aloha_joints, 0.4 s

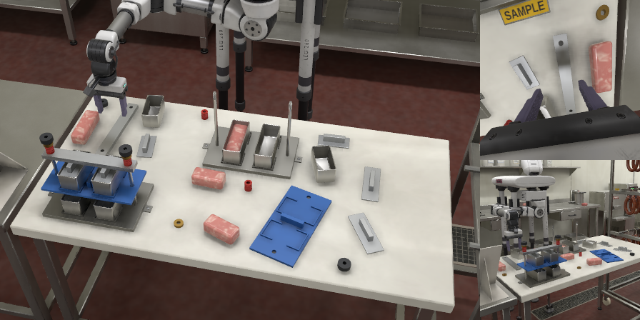R joints 97 97 -88 96 -83 91 -1, 592 -399 920, 0 0 -100, 0 -100 0, 70. Torso joints 606. Base. Camera 1968 334 2140, -70 -16 -69, -22 98 -1
[1.687, 1.690, -1.535, 1.669, -1.448, 1.596, -0.016, 0.63, 0.606, 0.000, 0.000, 0.000]

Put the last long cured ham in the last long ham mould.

[1.644, 1.665, -1.570, 1.353, -1.480, 1.593, -0.300, 0.63, 0.606, 0.000, 0.000, 0.000]
